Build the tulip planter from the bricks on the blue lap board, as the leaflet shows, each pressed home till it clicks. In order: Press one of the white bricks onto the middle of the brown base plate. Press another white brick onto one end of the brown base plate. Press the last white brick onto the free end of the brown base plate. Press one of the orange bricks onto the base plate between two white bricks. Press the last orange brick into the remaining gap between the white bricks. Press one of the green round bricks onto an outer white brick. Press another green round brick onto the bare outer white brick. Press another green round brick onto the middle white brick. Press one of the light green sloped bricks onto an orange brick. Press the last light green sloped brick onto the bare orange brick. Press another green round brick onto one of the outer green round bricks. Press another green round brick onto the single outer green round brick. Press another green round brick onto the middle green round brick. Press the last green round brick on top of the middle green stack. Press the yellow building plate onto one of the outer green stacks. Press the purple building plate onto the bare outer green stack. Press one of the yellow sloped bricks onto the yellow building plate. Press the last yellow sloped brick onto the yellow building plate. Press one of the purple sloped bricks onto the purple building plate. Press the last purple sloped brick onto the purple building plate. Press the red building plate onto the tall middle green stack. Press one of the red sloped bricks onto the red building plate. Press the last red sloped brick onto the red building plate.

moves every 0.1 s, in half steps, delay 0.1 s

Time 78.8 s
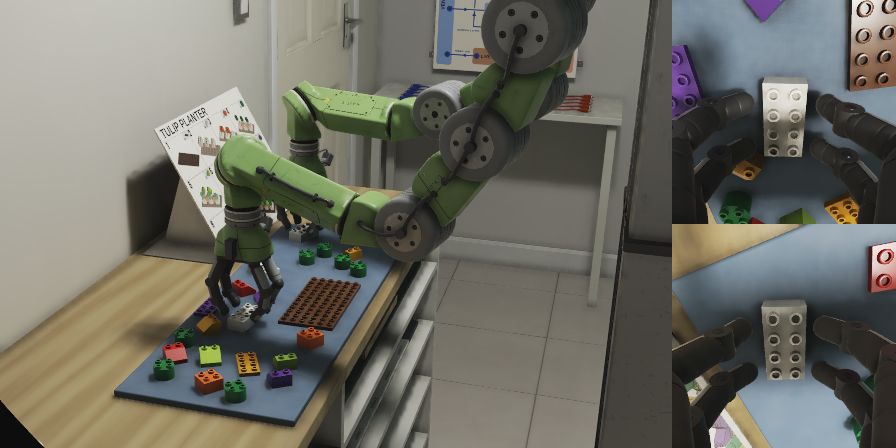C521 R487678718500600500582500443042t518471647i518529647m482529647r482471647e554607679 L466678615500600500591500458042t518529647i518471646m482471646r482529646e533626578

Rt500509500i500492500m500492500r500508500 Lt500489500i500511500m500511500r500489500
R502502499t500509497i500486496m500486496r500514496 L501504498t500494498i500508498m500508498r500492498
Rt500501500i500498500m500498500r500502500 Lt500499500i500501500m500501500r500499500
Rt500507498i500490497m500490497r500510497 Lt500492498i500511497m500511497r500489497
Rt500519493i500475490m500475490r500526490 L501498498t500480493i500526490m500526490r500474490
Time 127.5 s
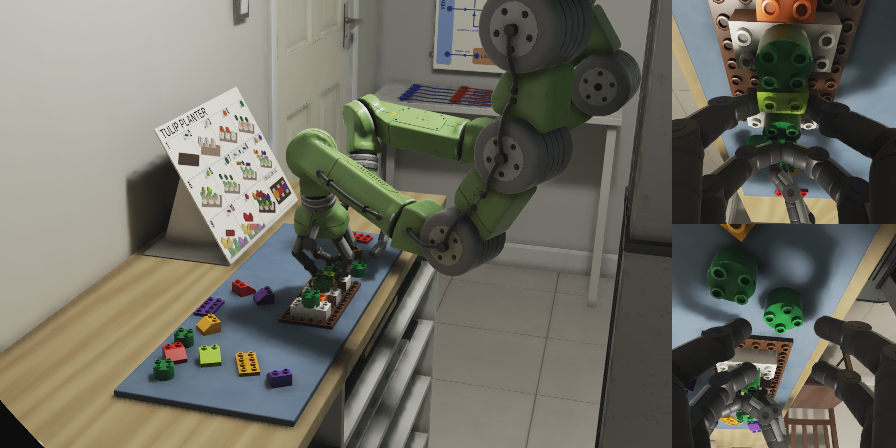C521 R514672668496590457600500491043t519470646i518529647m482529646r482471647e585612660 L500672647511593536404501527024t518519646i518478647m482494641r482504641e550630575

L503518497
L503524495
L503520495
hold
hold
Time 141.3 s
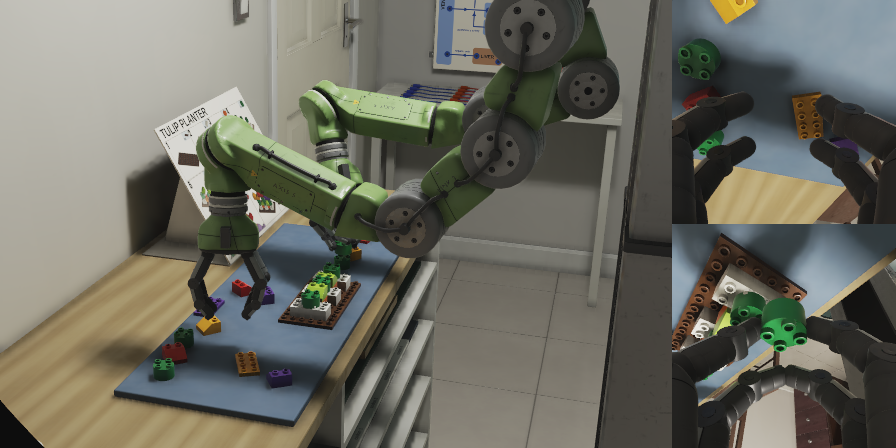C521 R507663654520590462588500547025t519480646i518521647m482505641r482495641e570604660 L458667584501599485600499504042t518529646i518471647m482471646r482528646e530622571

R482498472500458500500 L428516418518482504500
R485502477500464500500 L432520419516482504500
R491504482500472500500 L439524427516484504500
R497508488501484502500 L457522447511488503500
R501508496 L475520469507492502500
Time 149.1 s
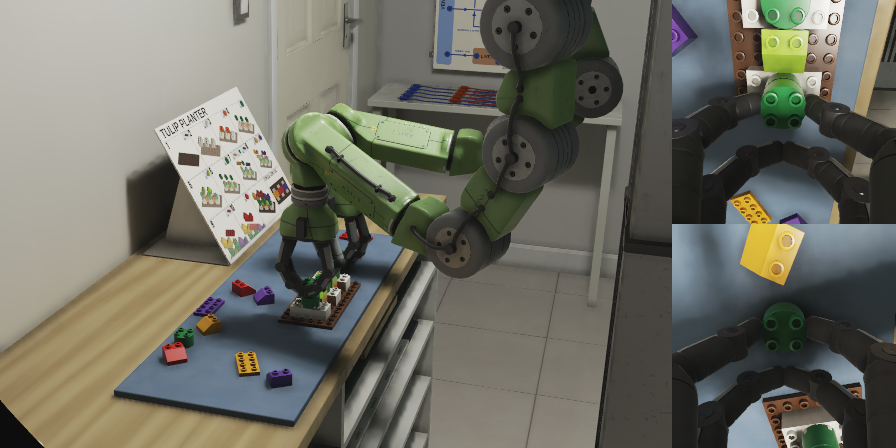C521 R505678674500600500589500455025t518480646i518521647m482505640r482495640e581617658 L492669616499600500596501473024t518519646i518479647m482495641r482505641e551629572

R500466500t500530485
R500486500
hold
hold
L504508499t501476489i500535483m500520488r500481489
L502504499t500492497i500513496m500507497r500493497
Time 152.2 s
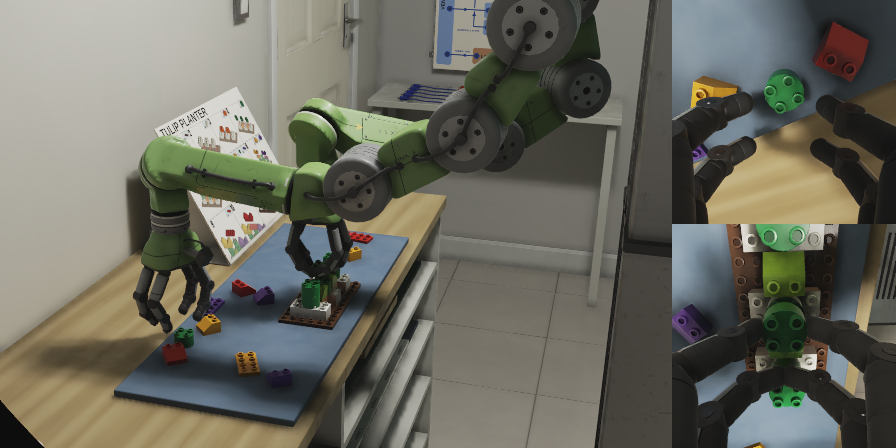C521 R496667631501600501596499473025t518480646i518521647m482504641r482495641e570613649 L439674598500600500431500428042t518529646i518471646m482471647r482529646e514610576

hold
L502502499
L502514501
L502526501
L504526501
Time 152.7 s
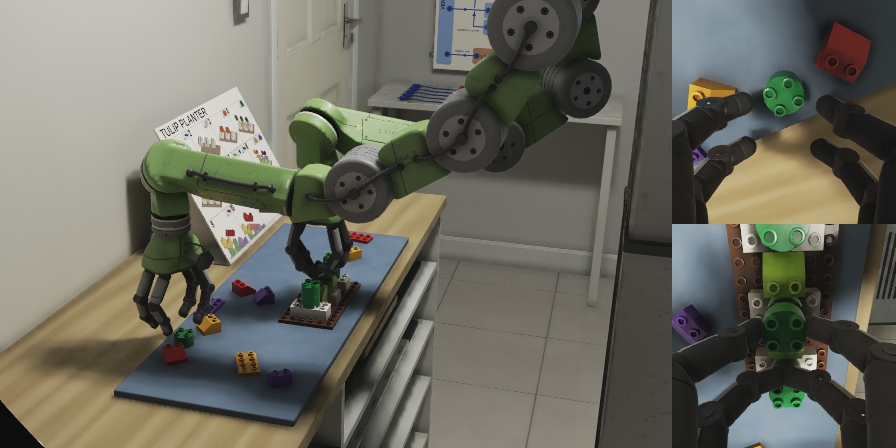C521 R496667631501600501596499473025t518480646i518521647m482504641r482495641e570613649 L440677598500600500431500428042t518529646i518471646m482471647r482529646e514610576

L502518499t500498500i500503500m500503500r500498500
L502510499t500492500i500508500m500508500r500492500
L502506499t500489500i500512500m500512500r500489500
R504502501 L502502499t500489500i500512500m500512500r500489500
R504504501 Lt500492500m500512500r500489500
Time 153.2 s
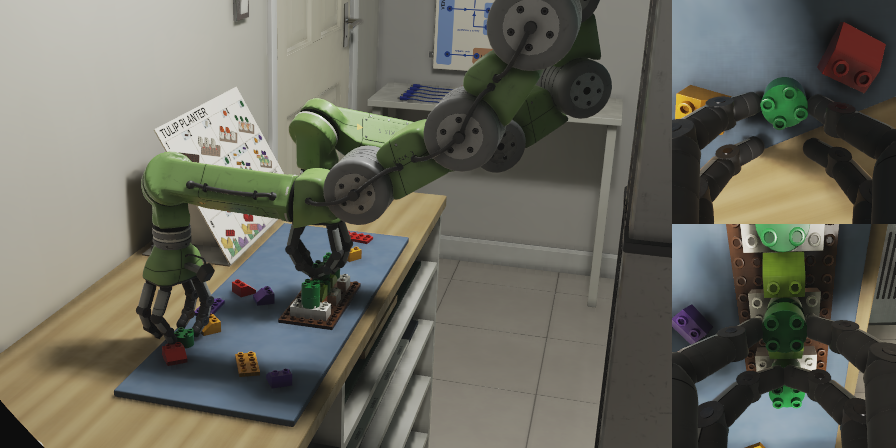C521 R496667631501600501596500473025t518480646i518521647m482504641r482495641e570613649 L439680598500600500431500427028t518522647i518478647m482481647r482520646e513611576

R502506501 Lt500495498i500509497m500506498r500494498
R500506500 L502498499t500483493i500526489m500519490r500481491
R502510501 L502492501t500473486i500539478m500530480r500470481
R504512501 L502482499t501470484i500542475m500530479r500470480
R504516501 L502464499t501468483i500544474m500526483r500474483
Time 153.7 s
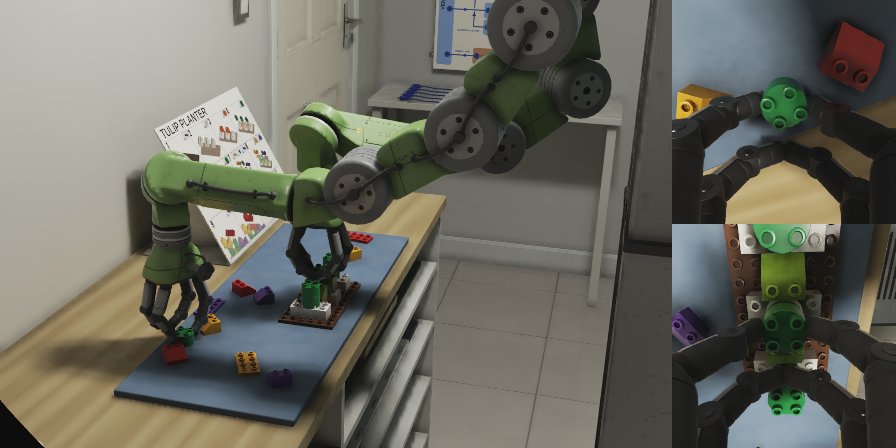C521 R496668631501600501596500473025t518481646i518521646m482504641r482495641e570613649 L439679598500600500431500427025t518520646i518479647m482495641r482506641e514611576

R506520500 L502454499t500469484m500525484r500474484
L501464502
hold
hold
hold
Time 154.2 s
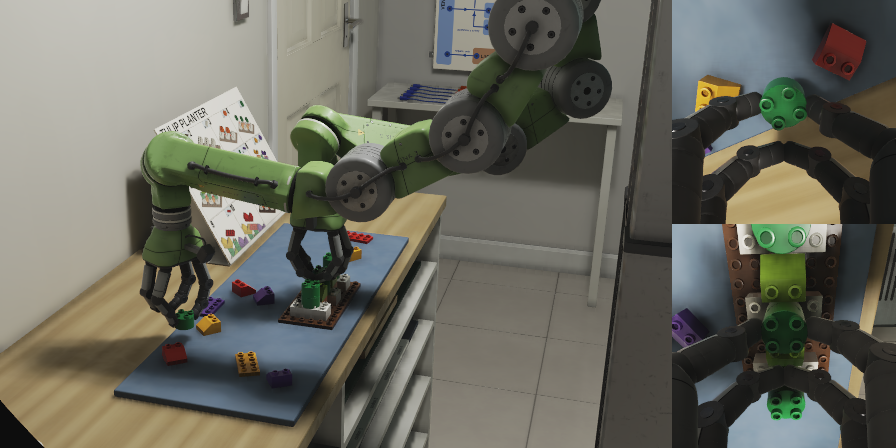C521 R496669631500600501596500473024t518480646i518521646m482504641r482495641e571614649 L440672598500600500431500427024t518520646i518479647m482496641r482505641e514610576

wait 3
L500498500
hold
hold
L502500499
Rt500523490i500465484m500481489r500519489
R504508501t500508497i500487496m500493497r500507497
R502504499t500499500i500500501m500501500r500499500
R500502500t500499500i500501500 L503492503498498501500
R502500501t500499500i500501500m500501500r500499500 L510482506498492501500
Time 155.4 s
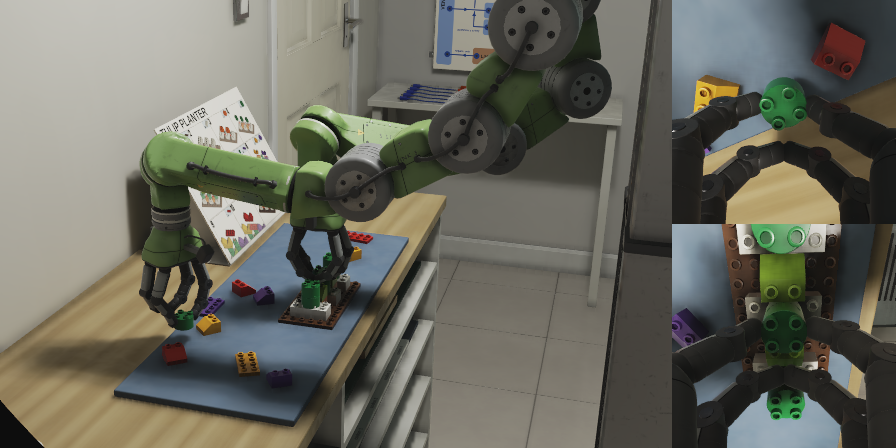C521 R496669631501600502596500473027t518479646i518522647m482505642r482493642e570614649 L440672598500600500431500427024t518520646i518479647m482496641r482505641e514610576

Rt500498500i500501500m500502500r500499500 L525474514500482500500
R502494499t500494500i500504500m500508501r500492501 L540470524500470500500
R502476499t500490500i500508500m500517503r500484503 L554472533500460500500
R504458507498506501500t500493501m500518504r500483504 L559476536500452500500
R509456535498534501500t500498501i500503500m500515504r500486504 L562480537500450500500
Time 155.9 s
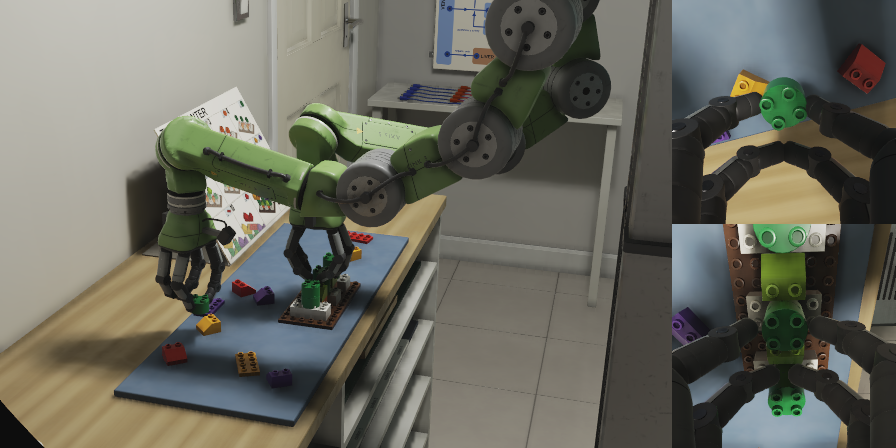C521 R496668631501600501596499473038t518473646i518527647m482513643r482486643e570613649 L447667602499600500447499415024t518520646i518479647m482496641r482505641e520612577

R515464564500564500500r500492502 L562484539501450498500
R518478582500582500500r500495501 L563486541501450498500
R517490587500586500500i500499500m500502500 L563488541499450498500
R517500587500586500500 L562490539500452500500
R519502584502586499500 L564492537500450500500
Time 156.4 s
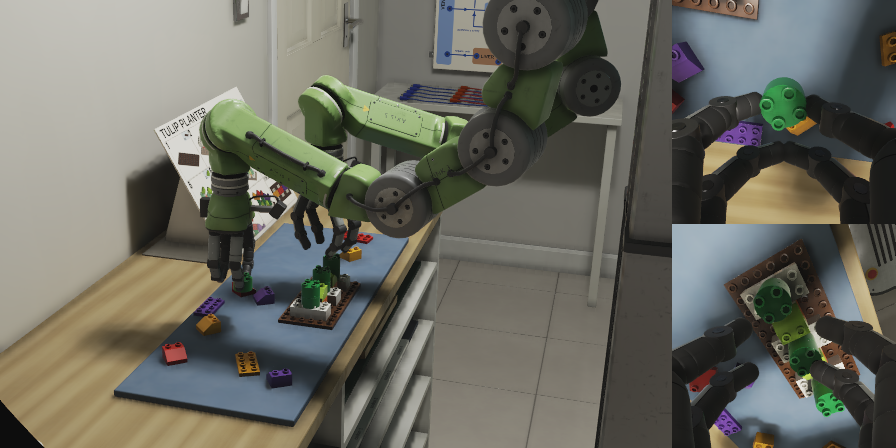C521 R499660647500600499569499427043t518471647i518530647m482528647r482472646e575613653 L463662612500600500490500401024t518520646i518479647m482496641r482505641e530617579

R518506582502584499500m500501500 L564492537502450499500
R516506583502584499500 L564492537501450498500
R519510584502586499500 L564494539501450498500
R519514584502586499500 L562496539500450500500
R519518584500584500500 L562498537500450500500
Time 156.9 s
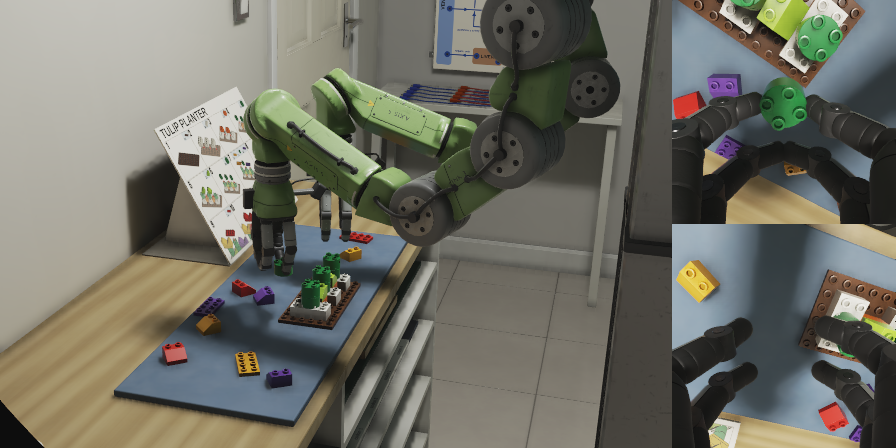C521 R504662671500600500490500400043t518471647i518530647m482529647r482471646e578618658 L480660623500600500539501408024t518520646i518479647m482496641r482505641e541621580

R516522583500584500500 L559498536502452499500
R518532580502582499500 L554500531501458498500
R515542572502574499500 L544504525501466498500
R511542547502550499500 L525506514500478500500
R504534524502526499500 L512510505500490500500
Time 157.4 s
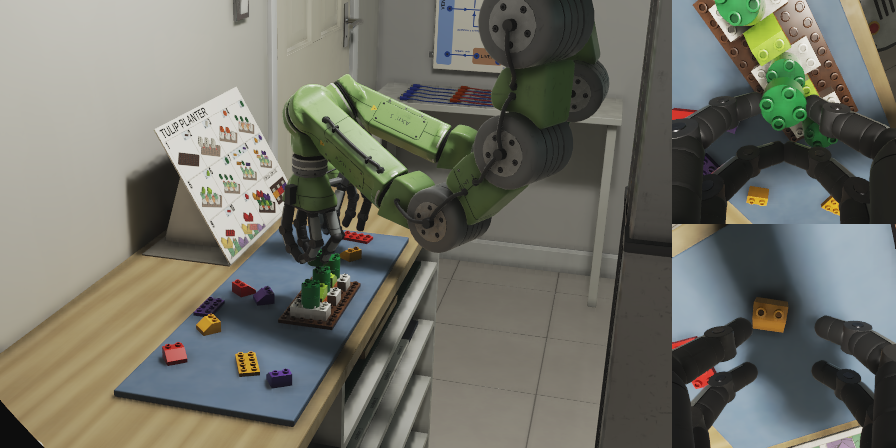C521 R508669690500600499431499427043t518471647i518530647m482529647r482471646e578622662 L493661631499600501568501427024t518520646i518479647m482496641r482505641e546624580

R502520506 Le505494495
R502506499502502501500
L501500498
hold
hold
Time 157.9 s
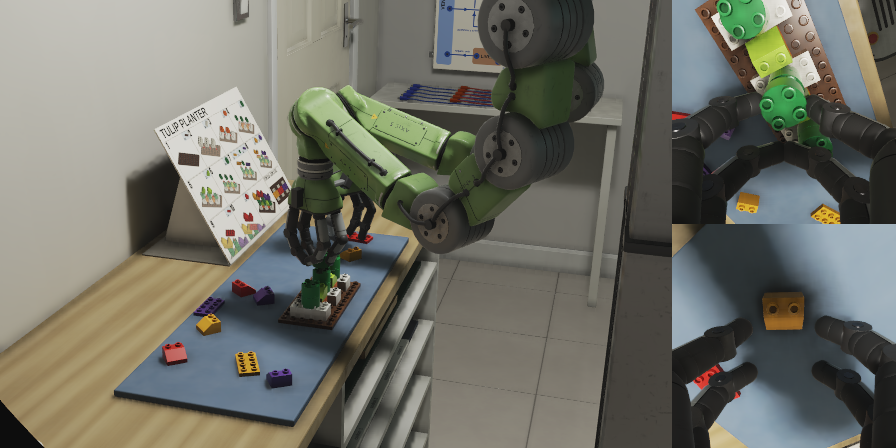C521 R508674693500600500423500436043t518471647i518530647m482529647r482471646e578624662 L494662632500600501571501430024t518520646i518479647m482496641r482505641e547624580

hold
hold
R501500496
hold
R501498498
hold
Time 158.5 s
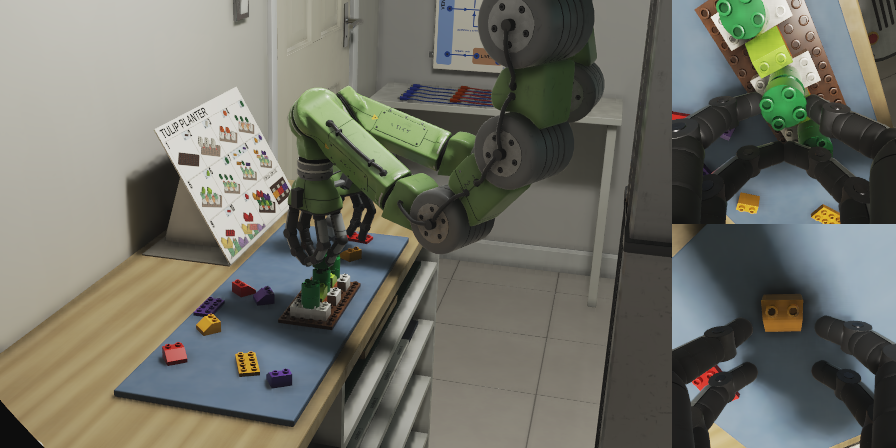C521 R508674693500600500423500436043t518471647i518530647m482529647r482471646e578624662 L494662632500600501571501430024t518520646i518479647m482496641r482505641e547624580

hold
L501502498
L501504498
L501504498
L502504499
L502508499
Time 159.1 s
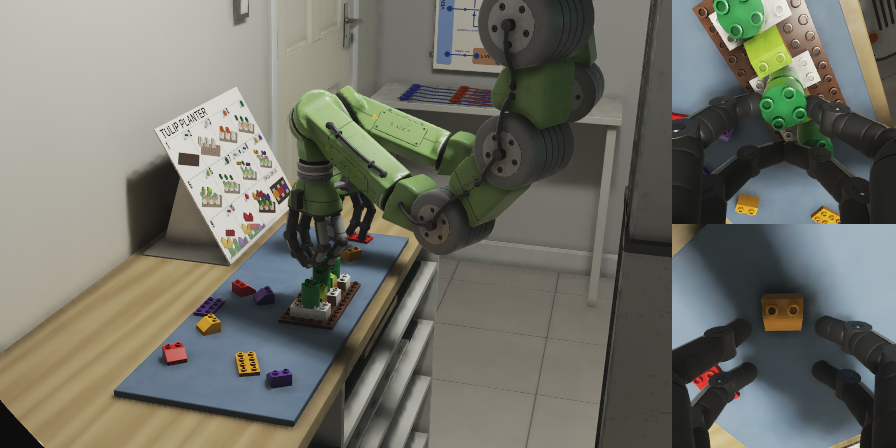C521 R508674693500600500423500436043t518471647i518530647m482529647r482471646e578624662 L494663632500600500571501430024t518520646i518479647m482496641r482505641e547624580

L503512497
L503516495
L503520495500500500500
L503520497t501470485i499544474
hold
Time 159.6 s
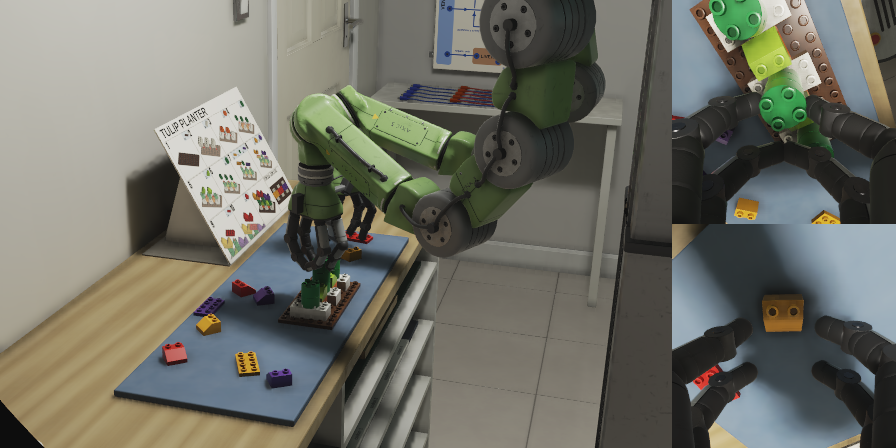C521 R508674693500600500423500436043t518471647i518530647m482529647r482471646e578624662 L494665632499600502571502430024t518519646i518479646m482496641r482505641e547625580

hold
L501510498t500476490i500535484m500520489r500480489
L502504499t500492497i500513496m500507497r500493497
L502502499t500501500i500500501m500499500r500501500
Lt500501500i500499500
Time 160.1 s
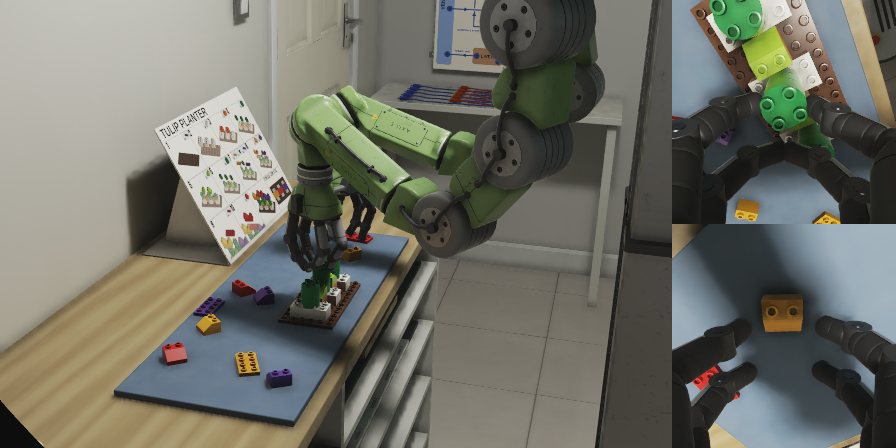C521 R508674693500600500423500436043t518471647i518530647m482529647r482471646e578624662 L494665632500600502571501430025t518520646i518479647m482495641r482506642e547625580

L501500498t500501500i500498500m500499500r500501500
L503496497t500501500i500498500m500499500r500501500
L503478497t500505500i500494500m500492501r500508501
L500460494500506500500t500509500i500491500m500483503r500516503
L488460470500534500500t500506500m500482504r500517504
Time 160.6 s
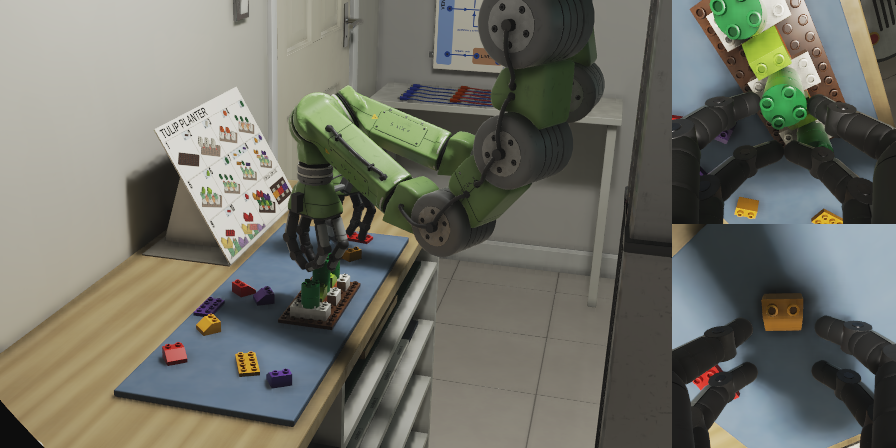C521 R508674693500600500423500436043t518471647i518530647m482529647r482471646e578624662 L494662632499600501571501430035t518525646i518474647m482490642r482511642e546623580

L476474442498564501500t500502500i500497499m500485503r500514503
L469490425498580501500i500501500m500491502r500508502
L468500422498584501500i500502500r500505501
L468508422500586500500
L467512424498586501500
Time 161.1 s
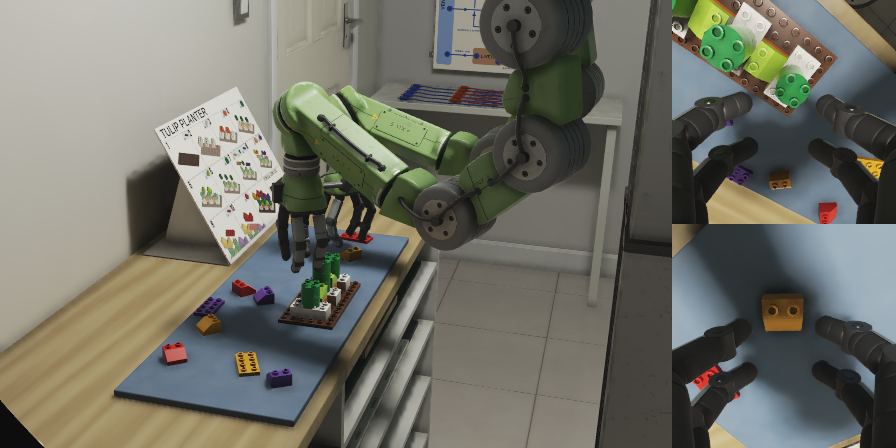C521 R508674693500600500423500436043t518471647i518530647m482529647r482471646e578624662 L487658616500600501518501402043t518529646i518470647m482472646r482528646e547620573

L468518426498586501500
L469518425498586501500
L469522423498584501500
L469524423499584502500
L469528425501586502500
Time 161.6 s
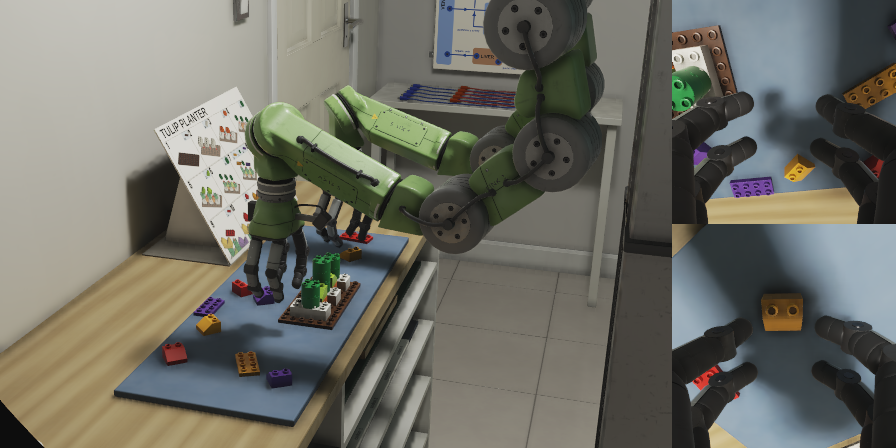C521 R508674693500600500423500436043t518471647i518530647m482529647r482471646e578624662 L480662599501600500451501413042t518529646i518471647m482472646r482529646e548619568

L469534425500584500500
L470544427498582501500
L472550435499576502500
L482546455499552502500
L491534475499528502500
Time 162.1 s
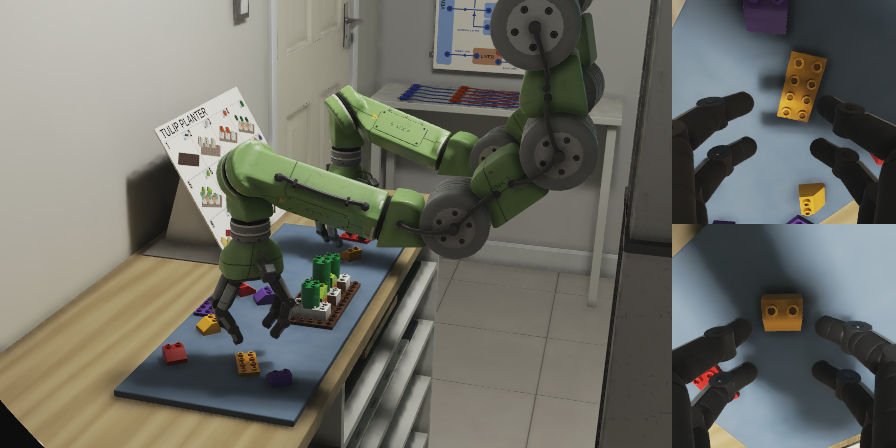C521 R508674693500600500423500436043t518471647i518530647m482529647r482471646e578624662 L471672580501600500405501468042t518529646i518471647m482472646r482529646e546619564

L500520492
hold
hold
L502498499
Lr500501500
